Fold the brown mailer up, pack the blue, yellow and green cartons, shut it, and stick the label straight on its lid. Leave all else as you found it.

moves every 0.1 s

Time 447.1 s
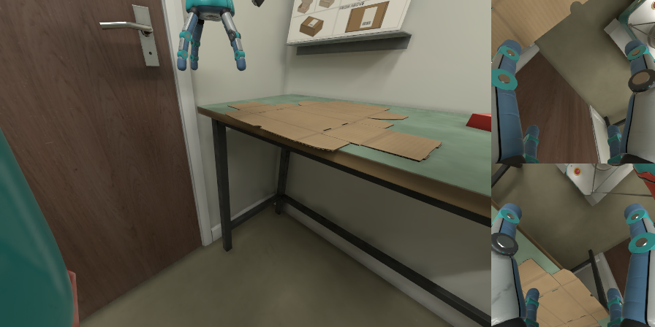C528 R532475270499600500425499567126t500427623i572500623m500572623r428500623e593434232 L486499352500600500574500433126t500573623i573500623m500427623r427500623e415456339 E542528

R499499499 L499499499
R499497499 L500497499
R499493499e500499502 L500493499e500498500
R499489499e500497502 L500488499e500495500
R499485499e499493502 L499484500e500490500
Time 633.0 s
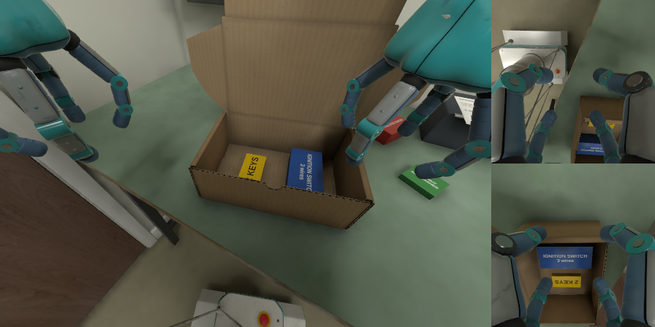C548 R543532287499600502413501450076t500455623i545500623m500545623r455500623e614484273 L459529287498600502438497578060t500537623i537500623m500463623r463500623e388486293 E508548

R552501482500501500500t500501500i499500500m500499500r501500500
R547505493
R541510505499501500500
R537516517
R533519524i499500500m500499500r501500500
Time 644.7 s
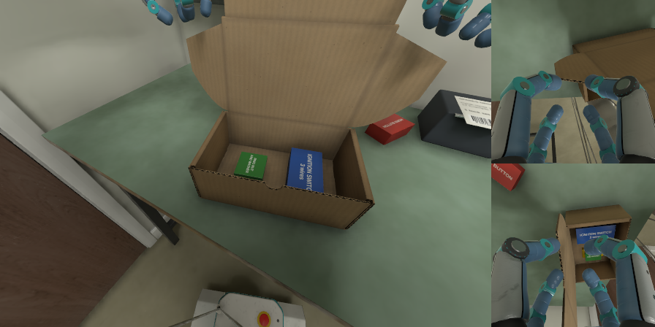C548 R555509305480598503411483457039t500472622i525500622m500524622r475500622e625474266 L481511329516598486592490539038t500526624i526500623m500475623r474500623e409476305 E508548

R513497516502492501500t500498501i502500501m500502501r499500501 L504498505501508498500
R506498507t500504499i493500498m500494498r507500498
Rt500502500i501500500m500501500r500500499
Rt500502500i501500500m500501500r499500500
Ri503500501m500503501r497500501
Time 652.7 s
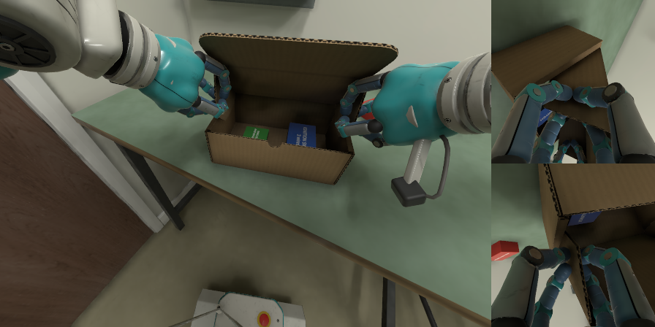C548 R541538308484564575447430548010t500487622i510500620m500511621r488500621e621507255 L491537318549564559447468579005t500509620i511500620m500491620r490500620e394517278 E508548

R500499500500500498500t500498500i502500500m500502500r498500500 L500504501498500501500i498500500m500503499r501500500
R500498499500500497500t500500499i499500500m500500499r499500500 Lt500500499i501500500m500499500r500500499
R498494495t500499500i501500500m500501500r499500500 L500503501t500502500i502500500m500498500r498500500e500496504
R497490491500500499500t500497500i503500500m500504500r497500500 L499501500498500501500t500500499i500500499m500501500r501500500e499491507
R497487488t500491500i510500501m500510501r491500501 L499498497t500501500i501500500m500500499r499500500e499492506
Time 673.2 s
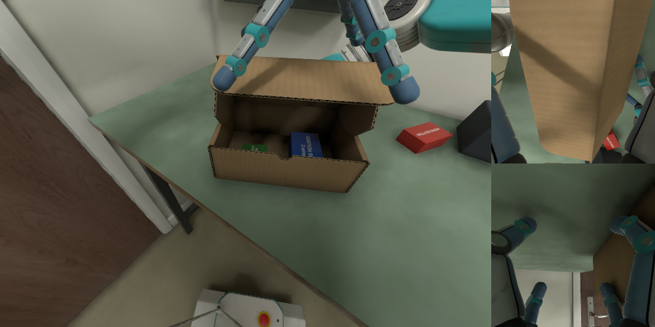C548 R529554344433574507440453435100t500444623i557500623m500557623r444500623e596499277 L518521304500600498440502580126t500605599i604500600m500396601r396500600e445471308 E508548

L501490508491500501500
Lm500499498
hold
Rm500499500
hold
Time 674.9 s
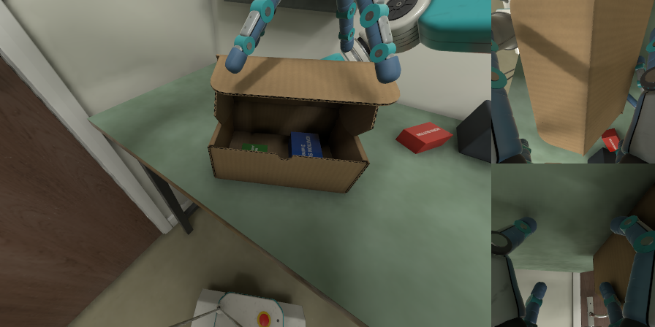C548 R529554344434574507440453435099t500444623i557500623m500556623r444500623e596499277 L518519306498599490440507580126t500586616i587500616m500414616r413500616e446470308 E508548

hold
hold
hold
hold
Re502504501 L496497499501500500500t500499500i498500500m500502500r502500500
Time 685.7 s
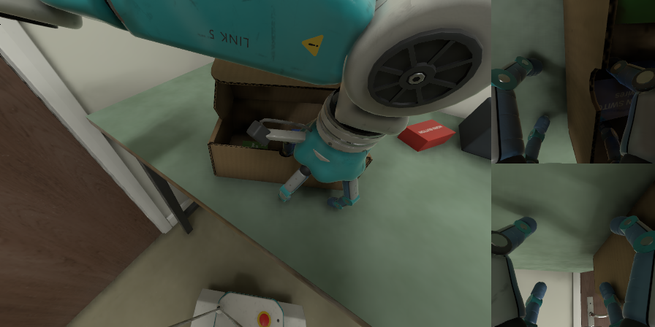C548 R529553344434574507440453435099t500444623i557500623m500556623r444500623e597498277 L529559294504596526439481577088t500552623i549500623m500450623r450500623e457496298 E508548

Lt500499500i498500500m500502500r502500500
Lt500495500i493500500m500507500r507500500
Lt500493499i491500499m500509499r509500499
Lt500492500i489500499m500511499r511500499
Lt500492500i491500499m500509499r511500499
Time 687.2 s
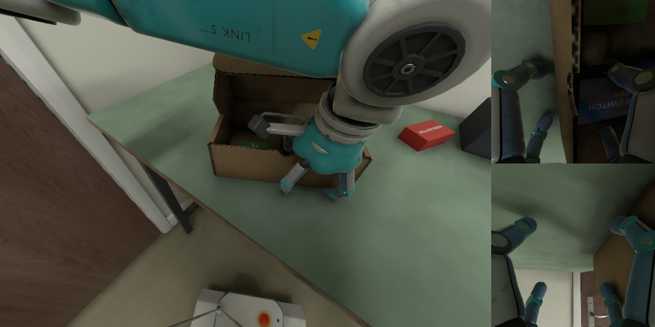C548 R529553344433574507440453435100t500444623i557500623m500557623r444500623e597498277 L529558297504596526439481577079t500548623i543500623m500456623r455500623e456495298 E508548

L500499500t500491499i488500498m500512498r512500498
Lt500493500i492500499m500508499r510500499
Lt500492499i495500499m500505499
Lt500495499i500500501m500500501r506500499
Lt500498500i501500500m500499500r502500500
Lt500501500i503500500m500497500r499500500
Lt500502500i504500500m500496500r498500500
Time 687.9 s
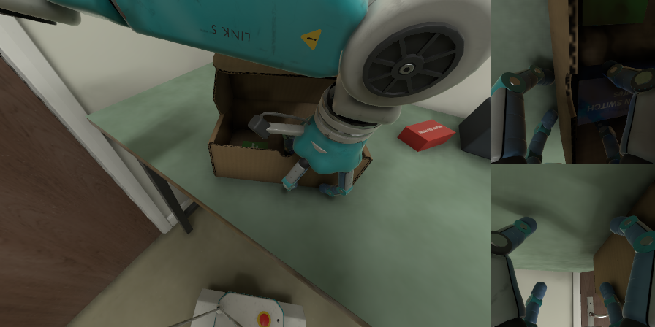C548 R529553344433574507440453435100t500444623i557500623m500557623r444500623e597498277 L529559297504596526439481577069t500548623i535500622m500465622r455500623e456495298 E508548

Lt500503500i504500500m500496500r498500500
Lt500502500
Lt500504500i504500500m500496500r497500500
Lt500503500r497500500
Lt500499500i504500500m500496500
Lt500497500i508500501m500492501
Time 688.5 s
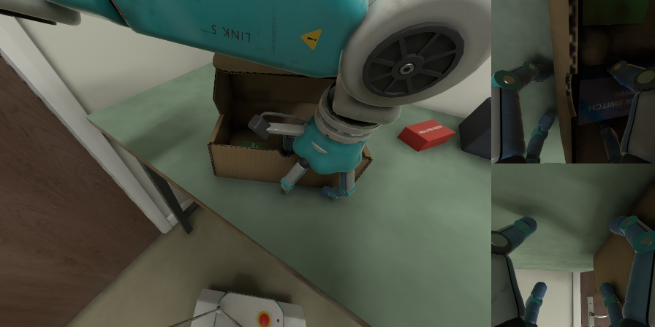C548 R529553344434574507440453435100t500444623i557500623m500557623r444500623e597498277 L529559297504596526439481577080t500551623i541500622m500458622r451500623e456495298 E508548

Lt500499500i510500501m500491501r497500500
Li509500501m500492501
Lm500495500
Rm500500501
Lt500503500i504500500m500496500r497500500
L500498499i503500500
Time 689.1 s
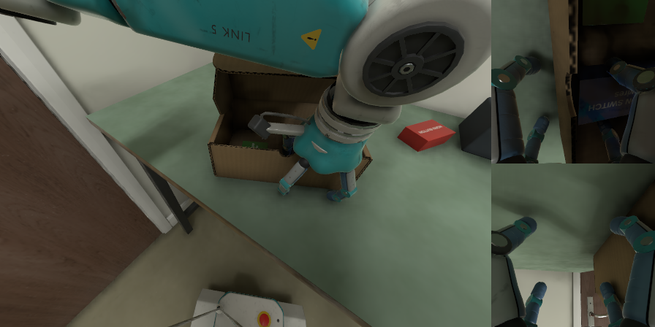C548 R529553344433574507440453435100t500444623i557500623m500557624r444500623e597498277 L529559297504596526439481577089t500551623i551500623m500449623r449500623e456495298 E508548

Rm500499500 L500496498t500503500i503500500m500497500r497500500
L499491496502500500500m500498500r498500500
Rm500500499 L499486494503501500500
Rm500500499 L499480490504501499500
L497475486505500499500
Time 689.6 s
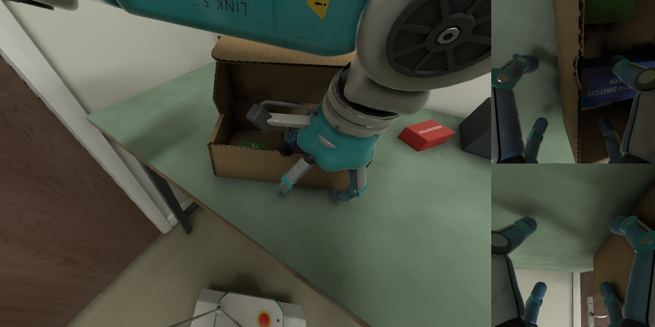C548 R529553344434574507440453435099t500444623i557500623m500556623r444500623e597498277 L528552294505595531440478577095t500554623i554500623m500446623r446500623e456493299 E508548

L495472482505500500500
Rm500501500 L494471478503500500500
L490469473499500500500
L487468471495500501500
Rm500501500 L486465476491500502500e497489505
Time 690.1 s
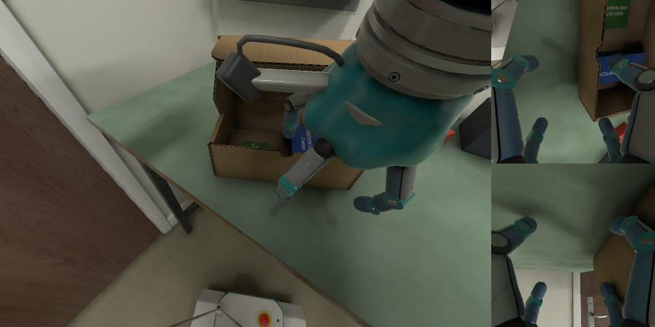C548 R529553344434574507440453435099t500444623i557500623m500556623r444500623e597498277 L523535281505596529440479577095t500554623i554500623m500446623r446500623e457488301 E508548

L486460482488500502500e494478509
Rm500501500 L487456491487500502500e489463513
L489455500486500502500e487457512
L491457511487500502500e483458510
L494461521488499502500e483468507
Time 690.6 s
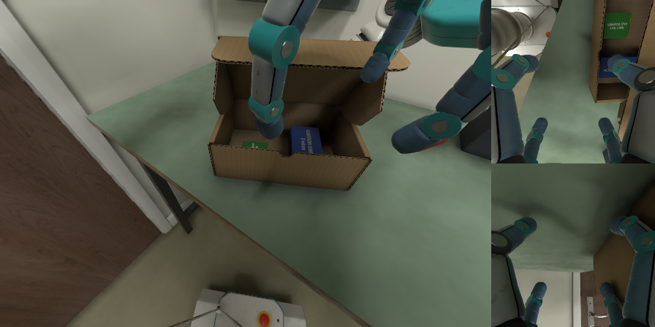C548 R529553344433574507440453435100t500444623i557500623m500557623r444500623e597498277 L517515279501600508440495580095t500554623i554500623m500446623r446500623e451469307 E508548

L498472531491500501500
L501484538494500501500
L503493543497500501500
L504497543498500500500
L503499534
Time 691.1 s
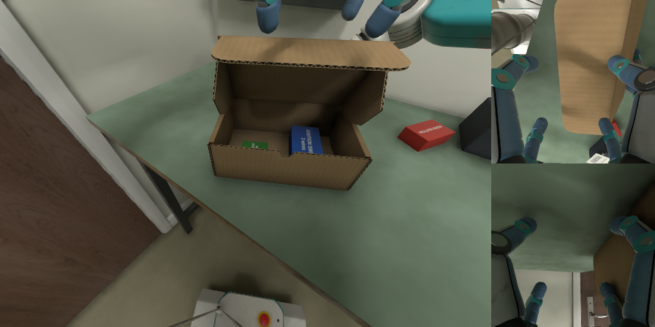C548 R529553344433574507440453435100t500444623i557500623m500557623r444500623e597498277 L518507302500600496440503580095t500554623i554500623m500446623r446500623e446464308 E508548

L502499523
L501499511500500500500
hold
hold
Rm500499500
L500500500
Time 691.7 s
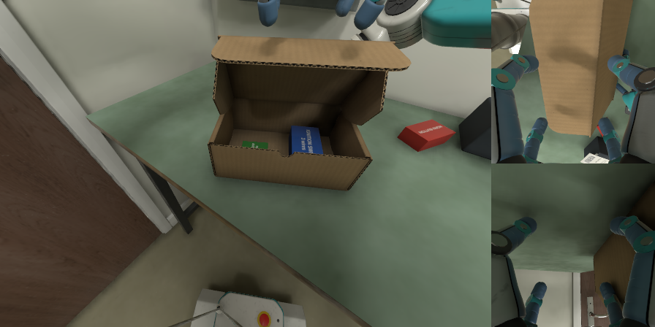C548 R529553344434574507440453435099t500444623i557500623m500557623r444500623e597498277 L518507307499600496440503580095t500554623i554500623m500446623r446500623e446464308 E508548

L501504503502500500500
L501510506503499500500
L501515505505499499500
Rm500501500 L500519502507499499500
L499519497508500499500
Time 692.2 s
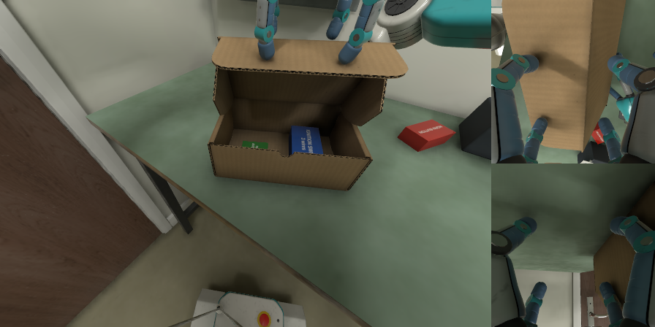C548 R529553344434574507440453435099t500444623i557500623m500556623r444500623e597498277 L519514309500600503439498580095t500554623i554500623m500445623r446500623e446466308 E508548

L499518495507500499500
L499519496506500499500
L500519498505500499500
L500518500502500500500
L500518501499500500500
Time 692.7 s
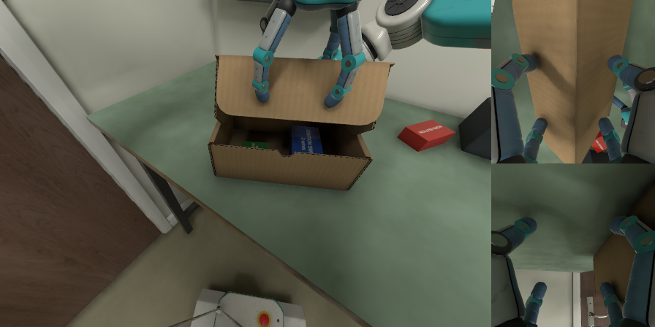C548 R529553344434574507440453435100t500444623i557500623m500557623r444500623e597498277 L519524308502599512439491579096t500554623i555500623m500445623r446500623e445471308 E508548

L500517502498500500500
L500515502
L500512501499500500500m500501500
L500508500i499500500
Ri500500501 L500504499
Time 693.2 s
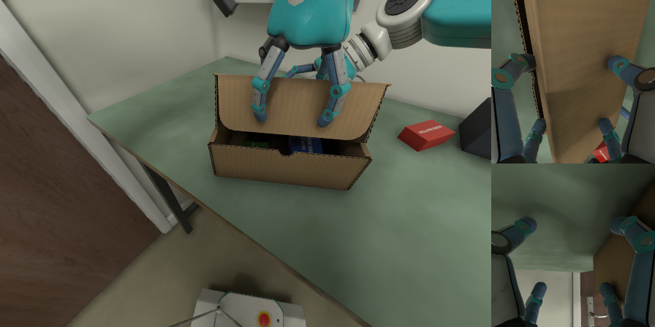C548 R529552344434574507440453435100t500444623i557500623m500557623r444500623e597498277 L519532309502600509440494579097t500554623i556500623m500444623r446500623e445476307 E508548

Lm500502500
L500500500i498500500
hold
L500500500501500500500m500502500
L500502499503500500500
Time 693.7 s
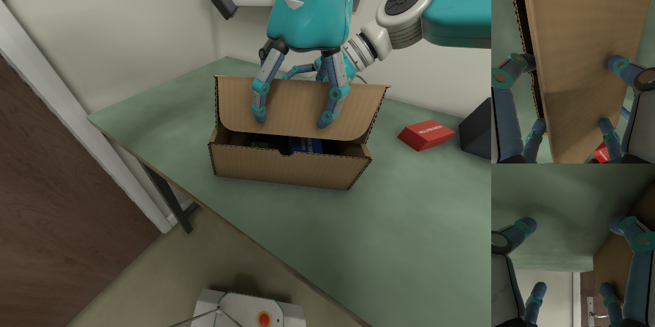C548 R529552344433574507440453435099t500444623i557500624m500557623r444500623e597498277 L519533309502599510440493579096t500554623i556500623m500444623r446500623e445476307 E508548

L500505497506500499500i497500500m500503500
L500508496508500499500
L500509496508500499500i497500501
L500509496507500499500m500502501
L500507497505500499500
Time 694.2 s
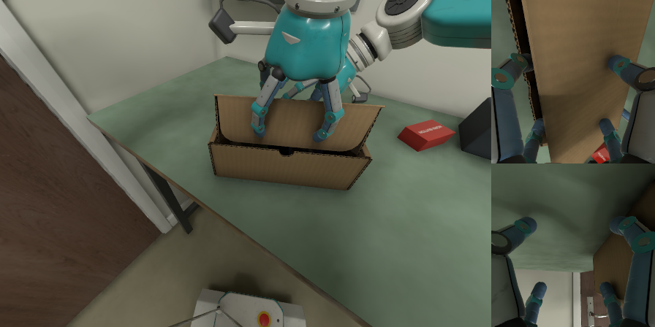C548 R529552344433574507440453435099t500444623i557500624m500556623r444500623e597498277 L519537307504597523439484578096t500555623i556500623m500445623r444500623e445477307 E508548

L500504498503500500500
Li496500500
Rm500500499 Lm500503500
hold
Lt500502501i498500501m500501501r500500501
Rm500501500 L500501499
Ri500500499 L499502498499500500500t500505501i501500501m500498501r498500501
Rm500502500 L499502497497500501500t500504500i501500500m500498500
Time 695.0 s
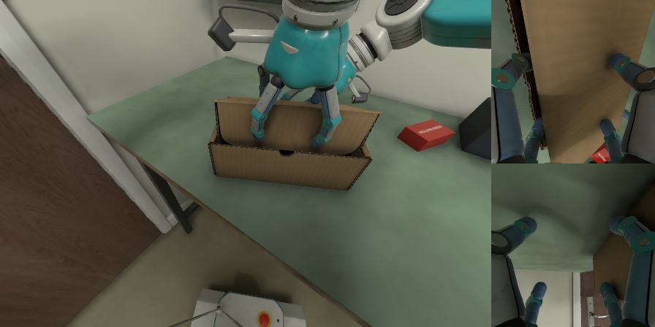C548 R529553344434574507440453435099t500444623i557500624m500556623r444500623e597498277 L518538307504597525439483578100t500557624i556500624m500444624r443500623e445478307 E508548

L499501497496499501500t500506499i504500500m500496500r496500500
L499501496495500501500t500505499i504500500m500496500r497500500
Rm500501500 L499501496495500501500t500505499i505500500m500495500r496500500
L500501496495500501500t500505499i505500499m500495499r496500500
L500501496495500501500t500504499i505500499m500495499r496500500
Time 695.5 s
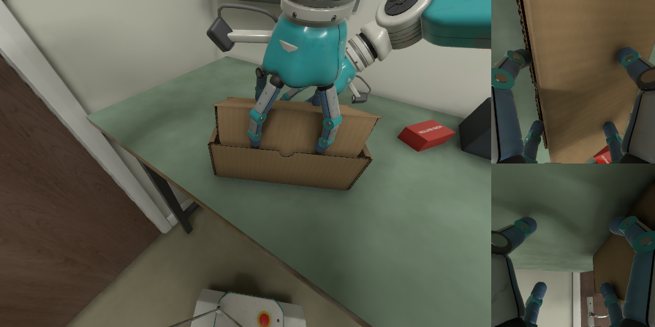C548 R529553344434574507440453435100t500444623i556500623m500557623r444500623e597498277 L518538305503598518439488578114t500565623i562500624m500438624r436500623e444479307 E508548

Rm500499500 L500502495495500501500t500505499r496500500
L499502495495501501500i503500500m500497500r497500501
L499503495495501501500t500504500i504500500m500497500r496500501
L500503495495500501500t500503500r498500501
L500503495495500501500t500503500i504500500m500496500r497500500
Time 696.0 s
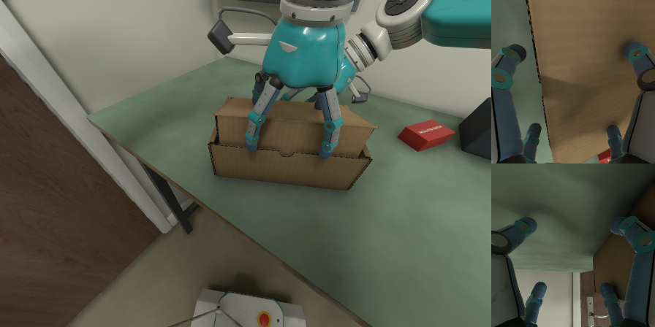C548 R529553344434574507440453435099t500444623i556500623m500557623r444500623e597498277 L518539304502599511439493579126t500572622i568500623m500432623r428500623e444480306 E508548

L500504495495500501500t500501501i503500500
L500506495493501501500t500499502i503500500m500496500r498500500
L500508495493501501500t500497503
L500508496494500501500t500495502r501500501
L500506497t500494502
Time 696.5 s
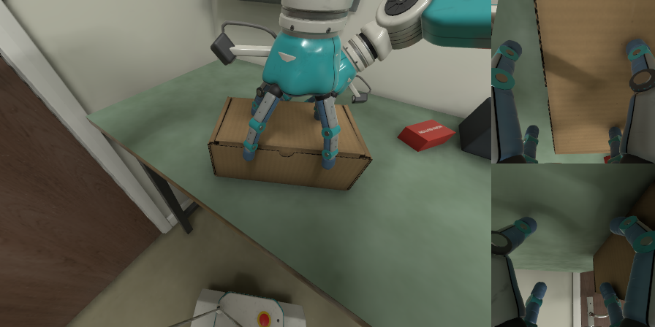C548 R529553344434574507440453435099t500444623i556500623m500557623r444500623e597498277 L518543302500600501439499579126t500573623i572500623m500427623r424500622e445483306 E508548

Lt500494502r503500501
hold
Lr504500501
Lr504500502
Lt500495502r504500502
R502497501 L500498497r504500502
R504496503 L500495497t500494502r505500502
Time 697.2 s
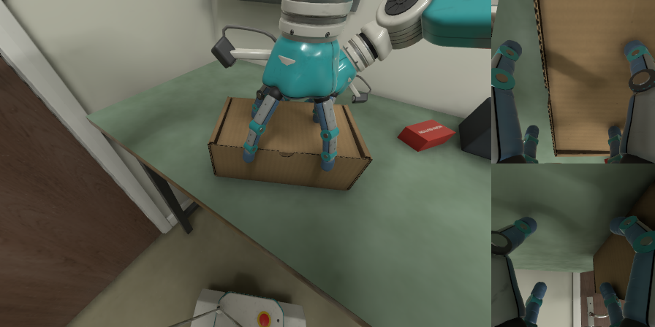C548 R529553344434574507440453435099t500444623i556500623m500557623r444500623e597498277 L518543302500600501439499579126t500572623i572500623m500427623r425500623e445483306 E508548

R507493505 L499489499r505500502
R510490506500500499500 L497482501499500500500t500498501r502500501
R514486504501500498500 L493476503t500504499r499500499
R518483501502500496500 L489473505t500504498i498500500m500502500r499500499
R521480498502500495500 L486477508t500499500i492500503m500507503r505500502
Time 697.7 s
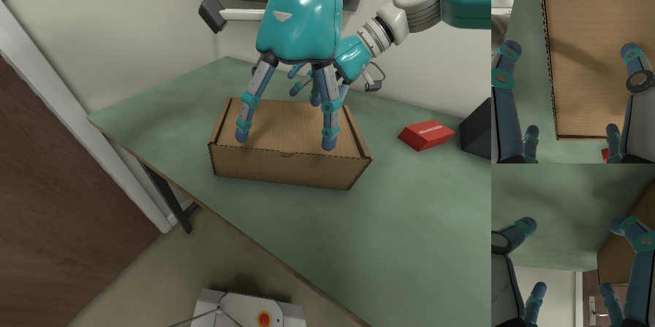C548 R536547347436576509438456435099t500444623i557500623m500557623r444500623e600494277 L515534303500600500439500579126t500570624i572500623m500428623r429500624e442478307 E508548

R523478496502500494500 L482484509t500499499i496500500m500504500r501500499
R523478495503500494500 L480490510t500496501i492500502m500508502r507500502
R523478495503500494500 L479492511t500489502i482500503m500518503r517500503
R523479493502500494500 L478493511t500497499i499500499m500502499r502500499
R522479491502500494500e521481491 L478493511i500500498m500499498
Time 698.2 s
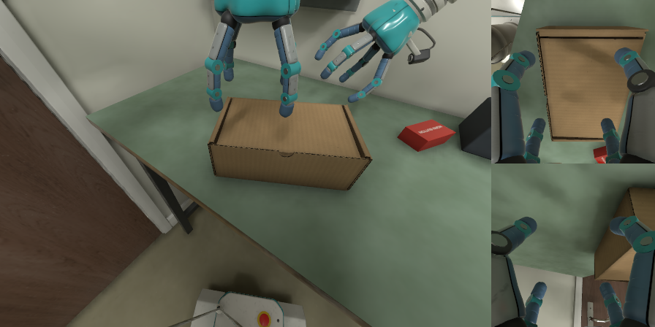C548 R549536345445583512434466433099t500444623i557500623m500557623r444500623e612486274 L504528310500600500439500579106t500561625i557500626m500442626r441500626e431475308 E508548

R522480487502500494500 L479493511t500502498m500495497r495500497
R522480484502500494500 L479492511t500498499i500500498m500500498r499500498
R521481483502500494500 L479492511500501500500t500496500r502500499
R520481483503500494500 L478492511t500495500i496500500m500504500r503500500
R519482483503500494500 L479493510t500496500r504500500
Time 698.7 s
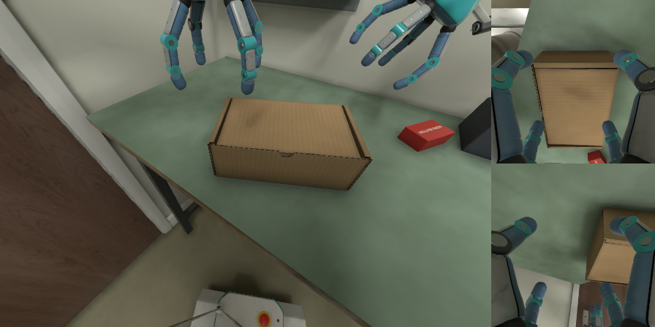C548 R561526337455588517430478432099t500444623i557500623m500557623r444500623e624477267 L492525317500600500440500580107t500560623i560500623m500440623r438500623e419472308 E508548

R519482484502500495500 L480494509i494500501m500506501r505500501
R516486487501500496500 L484495507t500489501i481500501m500519501r518500501
R510490491501500497500 L489495505t500499500i497500500m500502500r502500500
R504495495 L495497503t500491501i486500500m500514500r514500500
R501498498 Lt500504499i509500499m500492499r494500499
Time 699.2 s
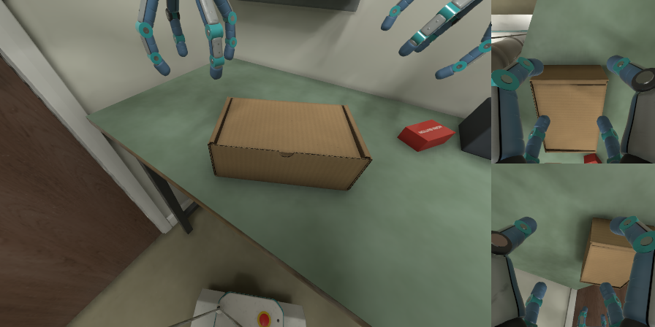C548 R568520331462590520429485432099t500444623i557500623m500557623r444500623e630472261 L485523320500600500440500580090t500553624i549500624m500450624r449500624e413471307 E508548

hold
Lr492500499
R500498499
E494500
E474498
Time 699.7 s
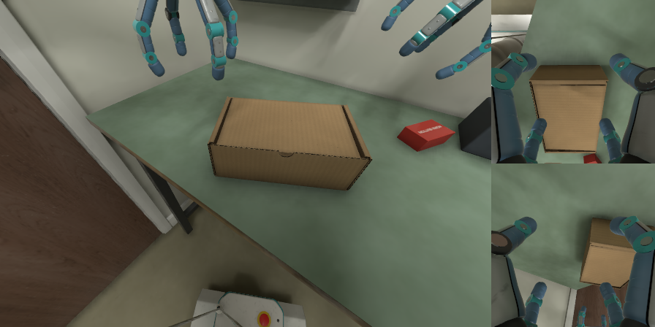C548 R568520332461590519429484431099t500444623i557500623m500557623r444500623e630472262 L484523320500600500439500580099t500556623i556500623m500444623r444500623e413471306 E508548

E445495
E421493
E416493
E434495
hold
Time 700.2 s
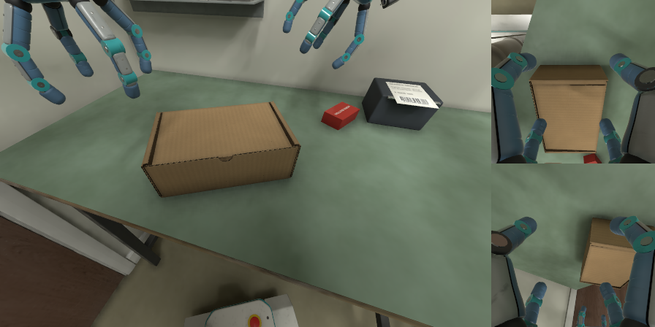C546 R528521348457590505458484411099t500444623i557500623m500557623r444500623e610473304 L454523308500600500416500553099t500556623i557500623m500444623r444500623e391471270 E487546

hold
hold
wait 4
Rt500499500i502500500m500501500r497500500
Rt500495501i509500500m500505501r487500499
Rt500489501i527500494m500511501r474500494
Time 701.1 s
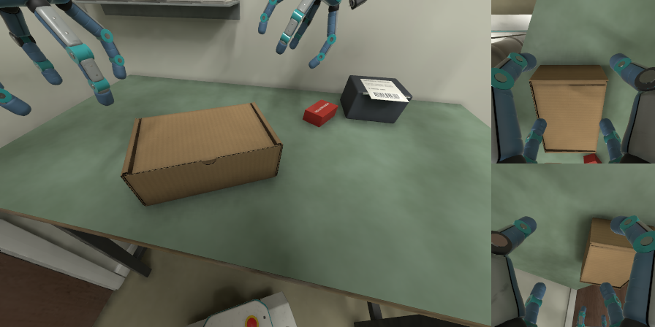C546 R521521349457590502463484409102t500442623i559500623m500558623r440500623e606473310 L449523305500600500413500549099t500556623i557500623m500444623r444500623e389471264 E484546

Rt500489501i530500491m500514501r471500491
Rt500490500i528500488m500511500r474500488
Rt500493499i518500490r483500490
Rr490500492
Ri505500496
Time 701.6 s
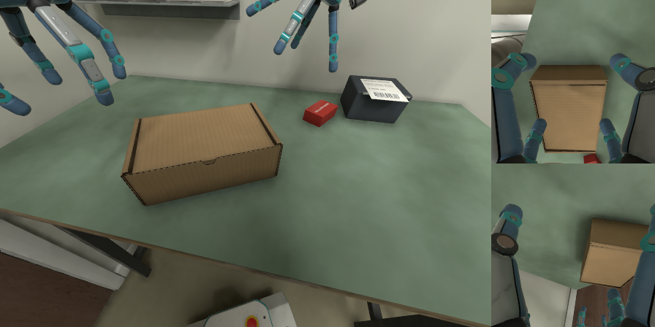C546 R521521349457590502463484409126t500428624i594500611m500573623r407500611e606473310 L449523305500600500413500549099t500556623i557500623m500444623r444500623e389471264 E484546

hold
R502498498501500499500t500501500m500499500 Lt500499500i499500500m500501500r501500500
R504498497502500498500r498500498
R508498496503500497500t500502501m500497501r497500497 L501498500t500496500i497500500m500502500r502500500
R513497493505500496500t500509503i498500501m500486504r498500498 L501499501t500491501i491500501m500508501r508500501
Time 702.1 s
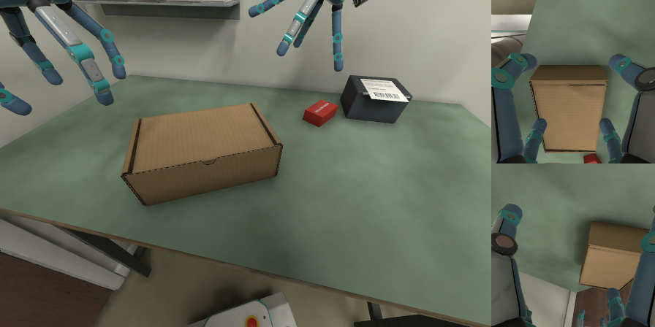C546 R523521349459591505462488408126t500428623i596500608m500571624r408500612e607472309 L449523306500600500413500549097t500555623i556500623m500444623r444500623e389471264 E484546

R517497492506500496500t500505500i499500500m500496500r496500497 L501499502t500496500i495500500m500505500r505500500
R518497491506500495500t500502499i500500499 L501499502t500497500i493500500m500507500r507500500
R518497491507500495500t500500498m500502497 L501499502t500491500i483500499m500517499r517500499
R518497491507500495500t500502499i502500499m500500498 L501499502t500499500i498500500m500502500r502500500
R519497491507500494500t500504499m500498499 L501499501t500499500i499500500m500501500r501500500
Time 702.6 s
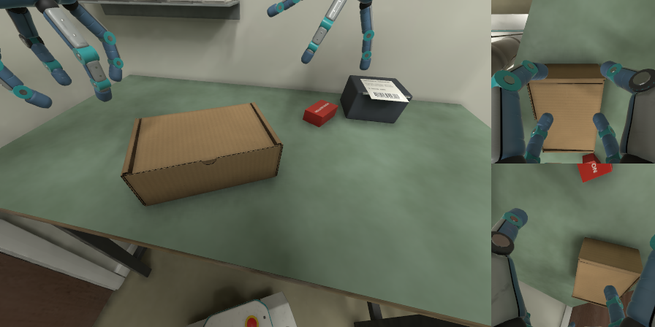C546 R532520345467593515462501408119t500433624i595500608m500566624r406500610e616467305 L450524307500600500413500549076t500546623i543500623m500457623r457500623e391471265 E484546

R519497491507500494500t500505500m500496500 L501499501t500501500
R518497490507500495500t500507501i498500502m500488502r499500499e513488490 L501500502t500498500i499500500m500502500r502500500
R518497490507500495500t500501500i499500501m500497500r498500498e512489490 L502499502t500498500m500501500r501500500
R518496491506500494500t500502500m500496500 L502499502t500491499i486500498m500514498r514500498
R518497491506500494500m500499499r498500498 L501499502t500497500i497500500m500503500r503500500
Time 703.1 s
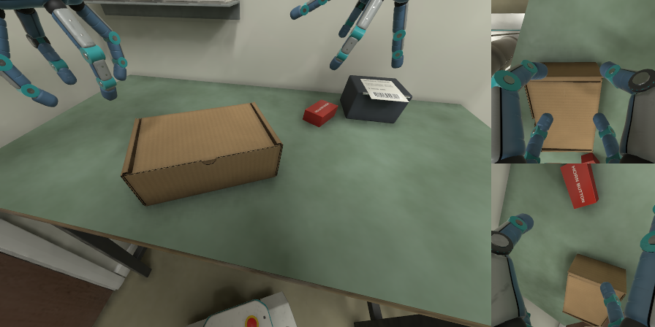C546 R543519340478593529463519409105t500440623i596500609m500558624r406500610e622462299 L450524309500600500413500549073t500544623i542500623m500458623r458500623e392472265 E484546

R518497492507500494500t500503499m500497499 L501499502t500495500i496500500m500505500r505500500
R518498492507500494500t500503500m500497500 L501499501t500497500i497500500m500503500r503500500
R517500492507500495500t500504500m500496500 L501499501t500490498i486500497m500514497r514500497
R516503493506500495500t500504500m500495500 L501500502t500495500i497500500m500503500r503500500
R515505494506500494500t500509500 L501500502t500496500i497500500m500503500r503500500
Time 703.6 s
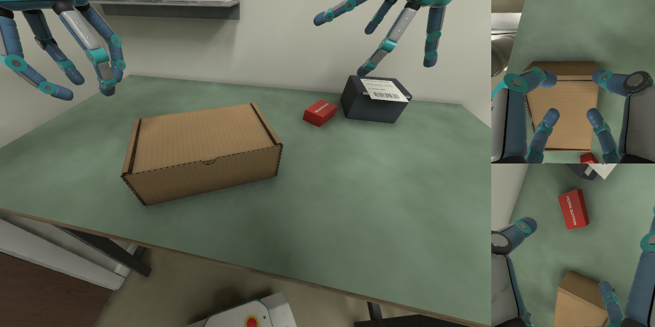C546 R552519337487591540465533412097t500444623i596500609m500554623r406500610e628460294 L451524310500600500413500549054t500535622i532500622m500468622r468500622e393472266 E484546

R514506496507500494500t500503500m500496500 L501499502t500498500i498500500m500502500r503500500
R514507496507500494500t500508500m500495500 L501499502t500490497i486500496m500514496r514500496
R514508495507500494500t500501500 L501499501t500499500i499500500m500501500r502500500
R513508496507500494500t500508500m500495500 L501499501t500493499i490500498m500510498r510500498
R514508496506500494500t500502500m500495500 L501499501500499500500t500501502i504500503m500496503r495500503
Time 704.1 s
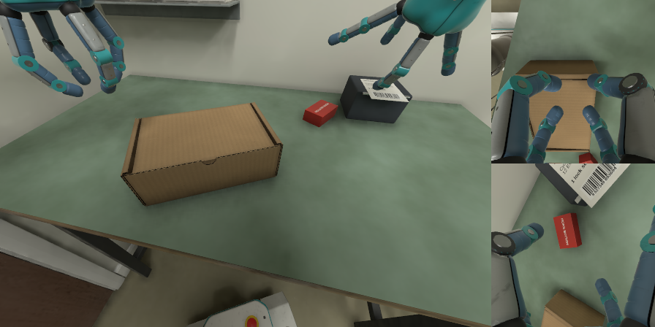C546 R561524335498585552470549418082t500452623i596500609m500547623r406500610e631461291 L451525311500600500413500549042t500529622i526500621m500474621r475500621e393472267 E484546

R514508496506500494500t500508500m500495500 Lt500497499i495500499m500505499r505500499
R514507496507500494500t500504500m500495500 Lt500501501i505500502m500495502r494500502
R514507496507500494500t500504500m500495500 Lt500501501r496500501
R514507496507500494500t500505500m500495500
R513508496506500495500t500505500m500495500
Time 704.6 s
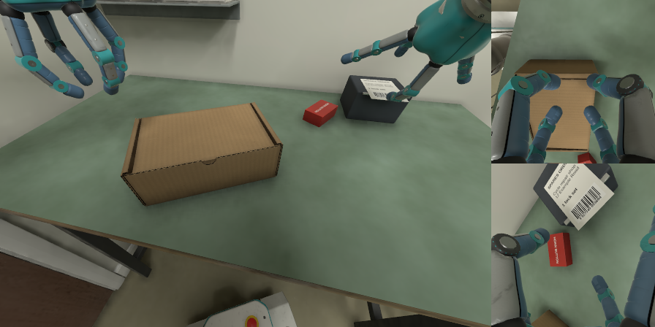C546 R569529334507578563477562425067t500460623i596500609m500541623r406500610e633464288 L451525312500600500412500548043t500529623i527500623m500472623r472500623e394472267 E484546

R513508496506501495500t500505500m500495500
R514508496507501494500t500505500m500495500
R513508496507500494500t500505500m500495500
R511509497506500495500t500505500m500495500
R509509498505500496500t500505500m500495500
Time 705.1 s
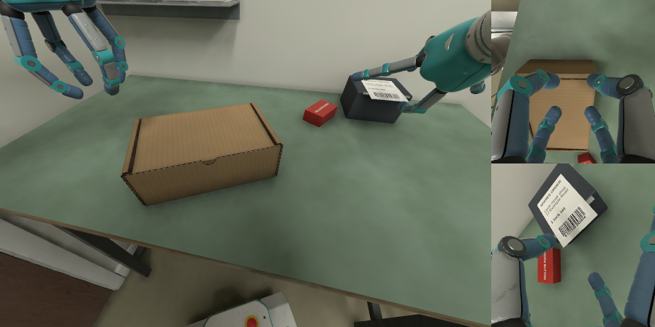C546 R576534332515568571483573434053t500467623i596500609m500534623r406500610e634469287 L451525312500600500412500548044t500529623i528500623m500472623r472500623e394472267 E484546

R506510499505500497500t500505500m500494500
R503511500505500498500t500504500m500494500
R501511500504500499500t500505500m500494500
R501512500504500499500t500503499m500496499
R500511501504500499500t500510497i499500501m500486495r500500499
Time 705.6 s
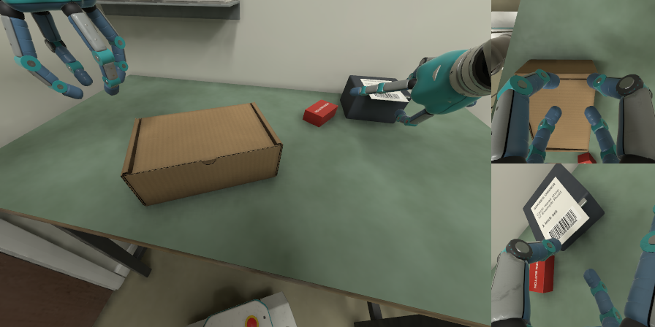C546 R578540333518562577486579440038t500474623i596500609m500526623r405500610e633475287 L451525312500600500412500548044t500529623i528500623m500472623r472500623e394472267 E484546

R500511501504500499500t500503500i500500499m500496500r498500498
R500509500503500499500t500503501m500497501r498500498
R501505499502500499500t500502499i500500499m500496499r498500498
R500502499t500501501m500500501r497500497
R500500500501500500500t500506498i502500498m500492497r498500498
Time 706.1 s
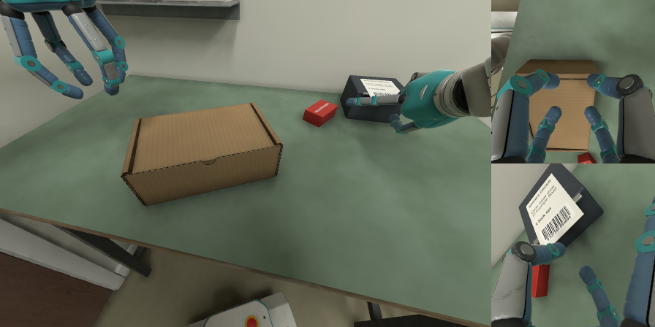C546 R578545333519558580487582444026t500480622i593500611m500519622r407500611e632480287 L451525312500600500412500548044t500529623i528500623m500472623r472500623e394472267 E484546

R500499500t500499501i504500497m500502501r497500497
Ri502500498m500502501r498500498
Ri503500497
R501499503i502500498r498500498
R503499510r496500496
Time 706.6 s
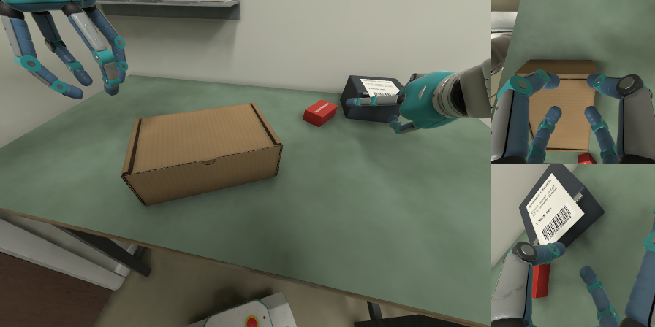C546 R578545334519557580487582444027t500480623i595500609m500520623r408500612e632481287 L451525312500600500412500548044t500529623i528500623m500472623r472500623e394472267 E484546

R504499517500499500500
R505500522500498500500
R505500521
R505499518
R503498513t500501499m500498499
